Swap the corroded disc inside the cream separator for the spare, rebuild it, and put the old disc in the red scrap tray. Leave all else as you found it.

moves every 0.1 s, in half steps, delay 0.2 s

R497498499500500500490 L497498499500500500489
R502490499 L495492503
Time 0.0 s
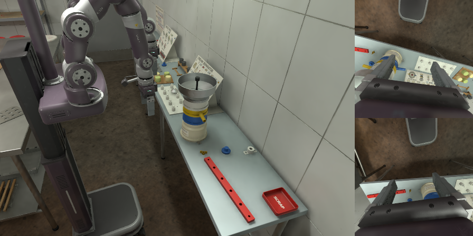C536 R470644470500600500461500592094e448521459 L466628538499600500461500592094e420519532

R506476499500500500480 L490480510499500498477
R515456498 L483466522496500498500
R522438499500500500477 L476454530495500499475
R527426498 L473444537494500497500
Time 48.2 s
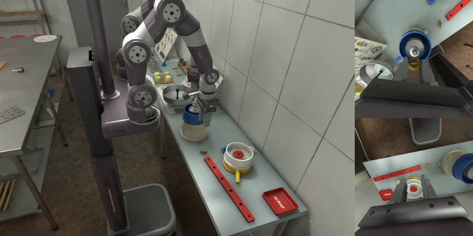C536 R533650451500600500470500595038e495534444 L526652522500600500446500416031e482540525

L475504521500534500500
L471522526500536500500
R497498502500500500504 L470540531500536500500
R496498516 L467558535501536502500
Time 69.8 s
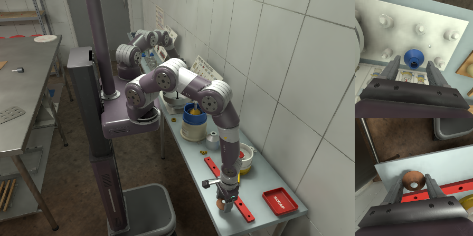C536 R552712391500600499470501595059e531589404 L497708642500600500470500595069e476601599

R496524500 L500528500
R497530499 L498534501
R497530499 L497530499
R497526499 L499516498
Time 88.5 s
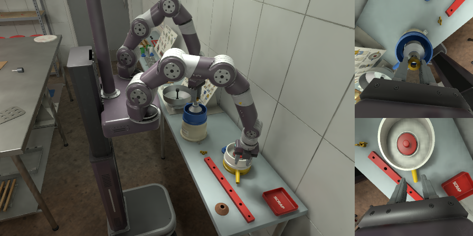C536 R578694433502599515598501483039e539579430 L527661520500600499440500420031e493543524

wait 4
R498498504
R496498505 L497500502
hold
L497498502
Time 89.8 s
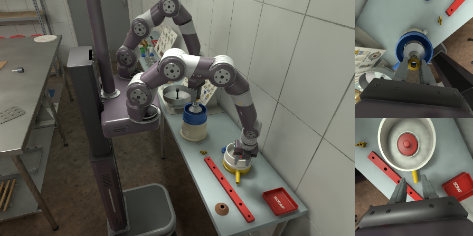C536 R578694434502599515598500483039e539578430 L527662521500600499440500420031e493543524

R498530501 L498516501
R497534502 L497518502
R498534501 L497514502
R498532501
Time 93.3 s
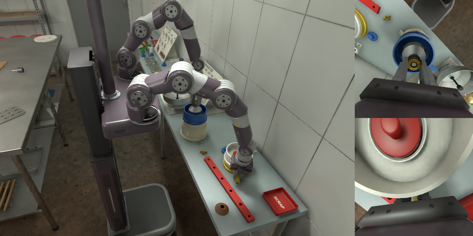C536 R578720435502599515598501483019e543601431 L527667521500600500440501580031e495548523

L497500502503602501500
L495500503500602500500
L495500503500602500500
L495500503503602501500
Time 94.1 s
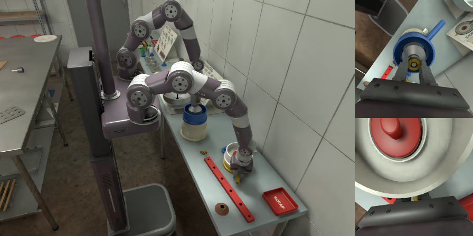C536 R578720435502599515599501483019e543601431 L527667520500600500578500562031e495548523

L498500504502602499500
L498500504502602499500
L497500502502602499500
L497500502502602499500
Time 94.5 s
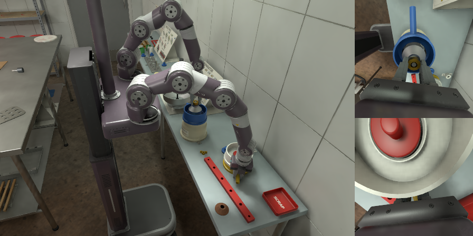C536 R577720435502599515599501483019e543601431 L527667520500600499599500490031e495548523

L498500504502602499500
L498500504502602499500
L497500502502602499500
L497500502502596499500
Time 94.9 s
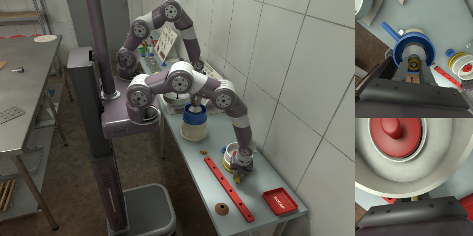C536 R577720435502599515599501483019e543601431 L527667520500600500564499423031e495548523

L499498503500560500500
L499498503500520500500
hold
hold
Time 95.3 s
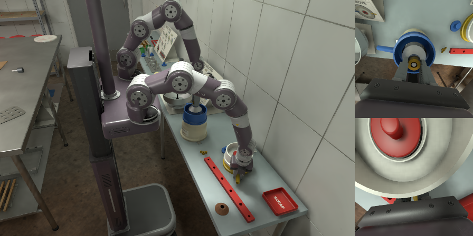C536 R577720435502599515599501483019e543601431 L527668520500600499523499403031e495548524

L497500502502500499511
hold
L498498501500500500500
L498498501
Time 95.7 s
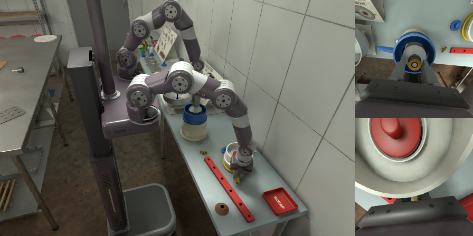C536 R577720435502599515598501483019e543601431 L527668521500600500523500403042e495548523

L498498501500476500500
L497498502500432500500
L497498502500404500500
L498500501500394500500
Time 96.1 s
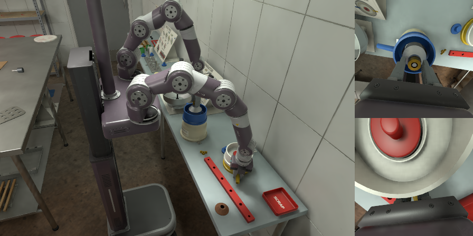C536 R578720435502599515599501483019e543601431 L527668520500600500537500407042e495548523

L498500501500392500500
L497498502500394500500
L497498502500394500500
L498498501500394500500
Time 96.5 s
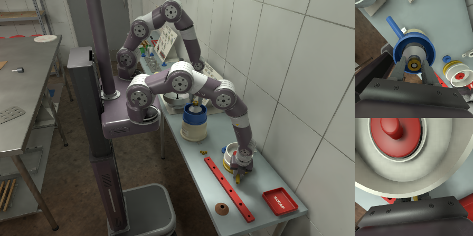C536 R578720435502599515599501483019e543601431 L527668521500600500596500471042e495549523

L498498501499394498500
L496498500499394498500
L496500500500392500500
L498500501498392501500
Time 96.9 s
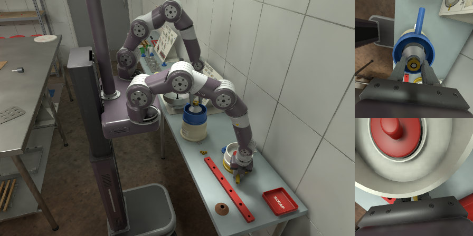C536 R578720435502599515599501483019e543601431 L527668521500600500587500549042e494548523

L498498501498394501500
L497498502500394500500
L497498502500394500500
L497498502500394500500
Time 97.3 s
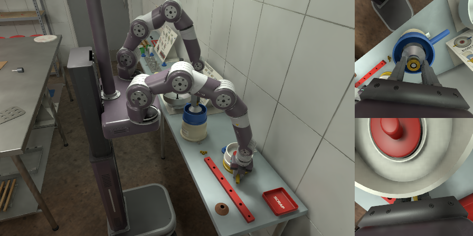C536 R578720435502599515599501483019e543601431 L527668520500600500525500597042e495549523

L498498501500394500500
L498500501499394498500
L497500502499392498500
L497498502498392501500
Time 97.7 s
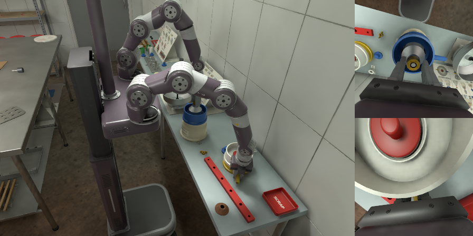C536 R577720435502599515599501483019e543601431 L527668520500600500448500585042e494549523

L498498501498394501500
L497498499500394500500
L496498500500394500500
L497498502499394498500
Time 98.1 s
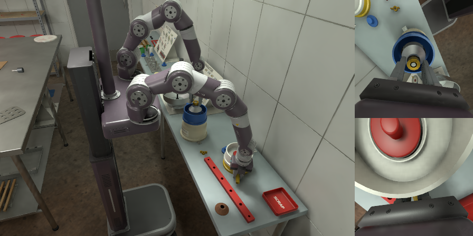C536 R577720435502599515599501483019e543601431 L527668520499600500402499520042e494549523

L498500501499394498500
L498498501500394500500
L498498501500394500500
L498498501500394500500
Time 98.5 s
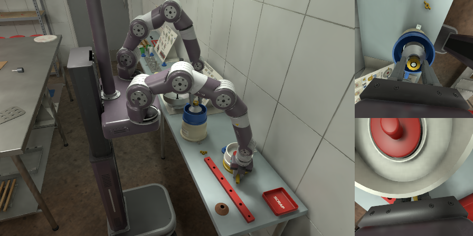C536 R577720435502599515599501483019e543601431 L527668520500600500417500444042e494549523

L497498502500416500500
L497498502500460500500
hold
hold
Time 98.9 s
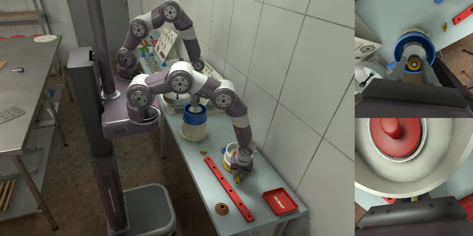C536 R577720435502599515598501483019e543601431 L527668521500600500462500407042e494549523

L498500501499500498478
hold
hold
hold
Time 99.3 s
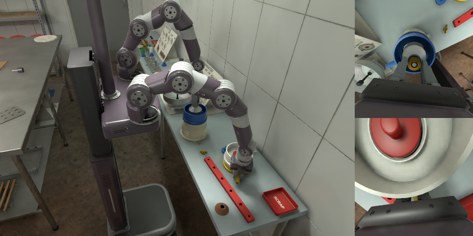C536 R577720435502599515599501483019e543601431 L527668521500600500462500407031e494549524

L498498501500524500500
L498498501500568500500
L497498502500598500500
L497498502500606500500
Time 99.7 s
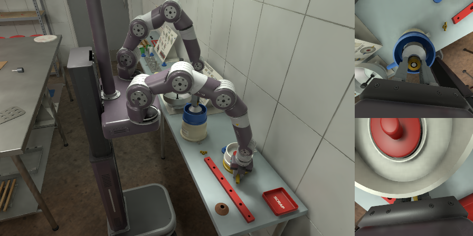C536 R577720435502599515599501483019e543601431 L527668521500600500450500414031e494549523

L496498500500606500500
L496498500500606500500
L497498502500606500500
L497498502501606502500
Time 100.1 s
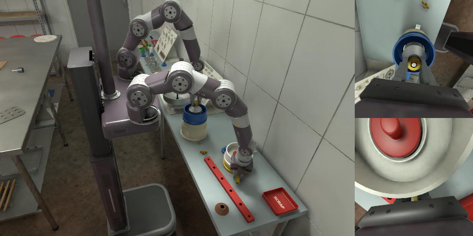C536 R578720435502599515599501483019e543601431 L527668520500600500401500486031e494549523

L497498502503606501500
L496498500502608499500
L495498503500608500500
L497498502501606502500
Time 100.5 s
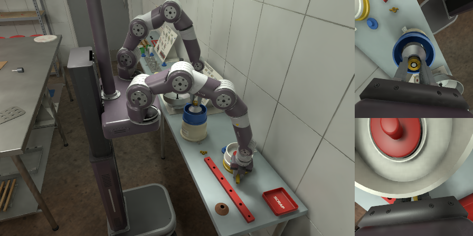C536 R578720435502599515598501483019e543601431 L527668520501600500421501562031e494549523

L497498502503606501500
L497498502503608501500
L495498503503608501500
L495498503503606501500
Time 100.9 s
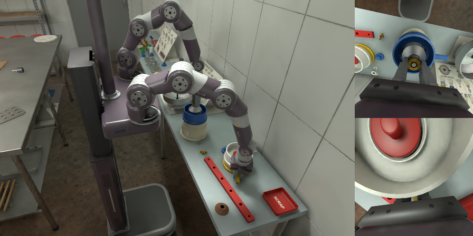C536 R578720435502599515598501483019e543601431 L527668520500600500490500600031e494549523

L495498503503606501500
L495498503503606501500
L496498505501608502500
L498498504500608500500
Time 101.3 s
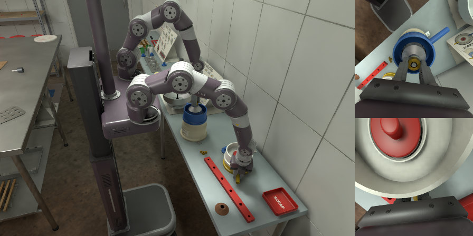C536 R578720435502599515598501483019e543601431 L527668520500600500557500582031e494549523

L497498502502606499500
L497498502502606499500
L497498502502606499500
L497498502502606499500
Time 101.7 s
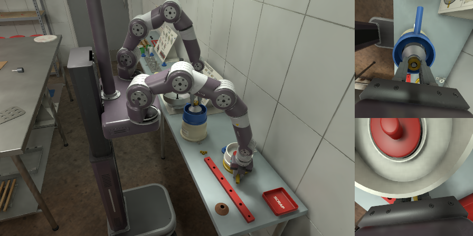C536 R577720435502599515598501483019e543601431 L527668520500600500600500505031e494549523

L497498502502608499500
L498498504501608502500
L498498504501606502500
L497498502502606499500
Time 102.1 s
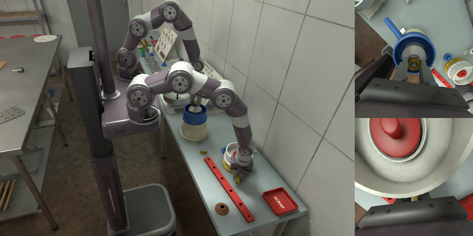C536 R577720435502599515599501483019e543601431 L527668520500600500579500439031e494549523

L497498502502582499500
L497498502500540500500
hold
hold
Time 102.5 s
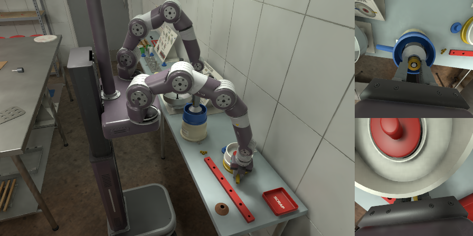C536 R577720435502599515598501483019e543601431 L527668520500600500524500403031e494549524

hold
L497498502500500500511
hold
hold
L498498501
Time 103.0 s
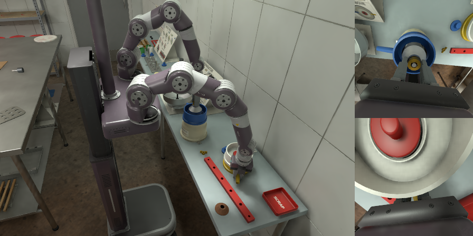C536 R577720435502599515598501483019e543601431 L527668520500600500523500403042e494549524

L498498501500476500500
L498498501500434500500
L498498501500404500500
L497498502500394500500
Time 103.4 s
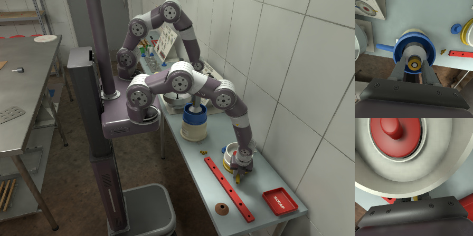C536 R577720435502599515599501483019e543601431 L527668521500600500537500407042e494549524

L497498502500392500500
L498498501500392500500
L498498501500394500500
L496500500500394500500
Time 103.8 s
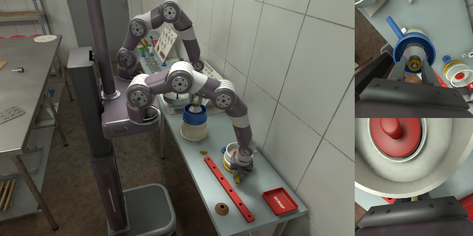C536 R577720435502599515599501483019e543601431 L527668521500600500596500471042e494549523

L496500500500394500500
L498498501497394499500
L498498501497394499500
L497498502500392500500
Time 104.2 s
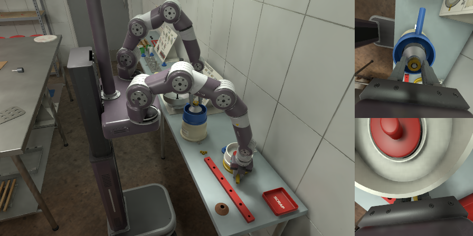C536 R577720435502599515599501483019e543601431 L527668520500600500592500540042e494550523

L497498502500392500500
L498498501500394500500
L497500502498394501500
L497500502498394501500
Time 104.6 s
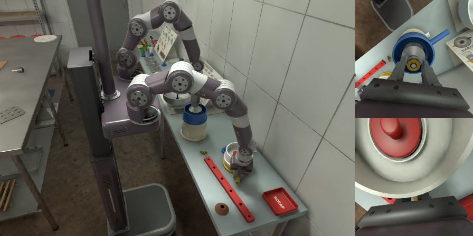C536 R577720435502599515598501483019e543601431 L527668521500600500525500597042e493549523

L498498501500394500500
L498498501500394500500
L498498501499394498500
L498498501499394498500
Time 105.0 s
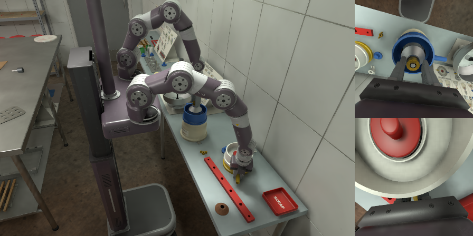C536 R577720435502599515598501483019e543601431 L527668521499600500447500585042e494550523

L497498499500392500500
L497498502500392500500
L497498502500394500500
L498500501499394498500
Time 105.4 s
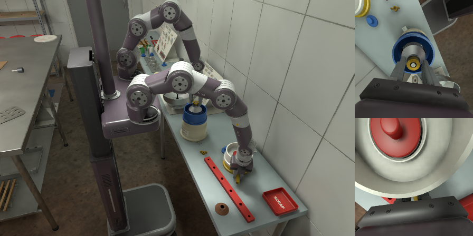C536 R577720435502599515599501483019e543601431 L527668521500600500402500520042e493550523

L498500501499394498500
L497498502500394500500
L497498502500394500500
L498498501500394500500
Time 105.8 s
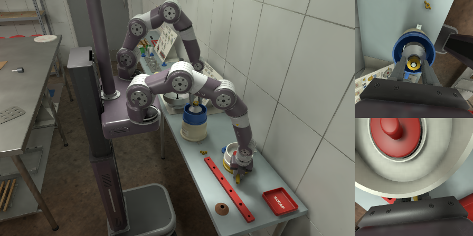C536 R577720435502599515599501483019e543601431 L527668521500600500418500443042e493550523

L498498501500418500500
L498498501499460498500
hold
L496500500500500500500
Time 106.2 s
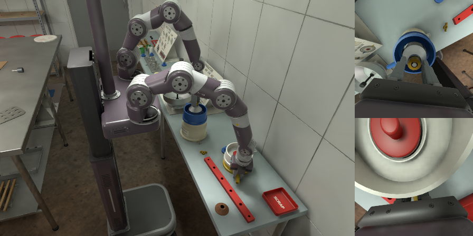C536 R577720435502599515599501483019e543601431 L527668521500600500462500408042e493550524

L496500500500500500478
L498498501500500500500
hold
hold
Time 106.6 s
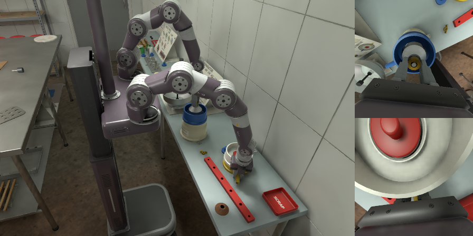C536 R577720435502599515598501483019e543601431 L527668520500600500462500407032e493550523

L497498502500524500500
L497498502500568500500
L497498502500596500500
L498498501500606500500
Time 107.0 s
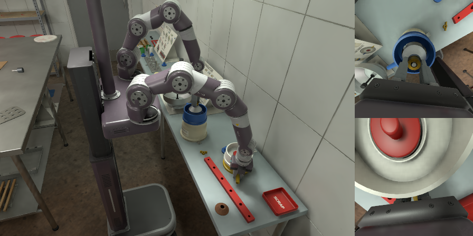C536 R577720435502599515599501483019e543601431 L527668520500600500442500419032e493550523

L498498501500606500500
L496498500500606500500
L496498500500606500500
L496498500500608500500
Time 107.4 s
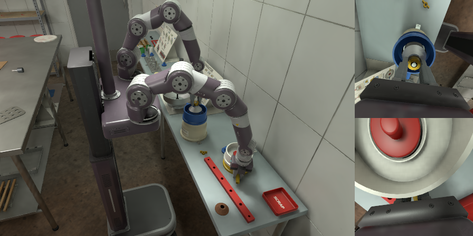C536 R577720435502599515599501483019e543601431 L527668521500600500403500475032e493550523

L496498500500608500500
L496498500500606500500
L496498500501606502500
L494498501501606502500
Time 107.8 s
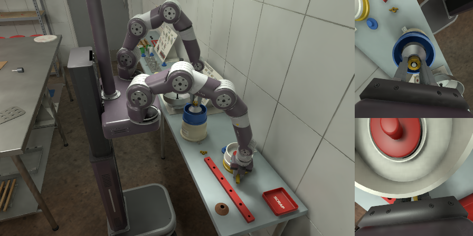C536 R578720435502599515598501483019e543601431 L527668521500600500421500562032e493550524

L494498501500608500500
L495498503500608500500
L495498503503606501500
L495498503503606501500
